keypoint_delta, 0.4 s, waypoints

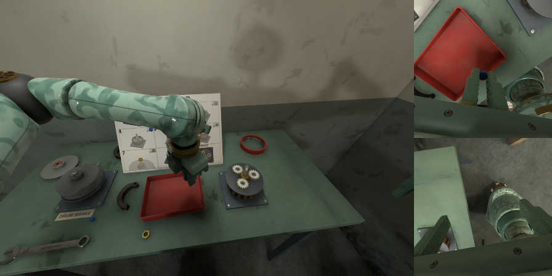R 389 250 79, 1 100 -1, 22 -1 -98, 110. L -51 350 233, -1 100 0, 68 0 -74, 13. Base. Camera 483, 0 64 77, 100 0 0

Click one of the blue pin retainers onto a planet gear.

R500500500500500500500500500 L624501515492501509512501492 B500500500
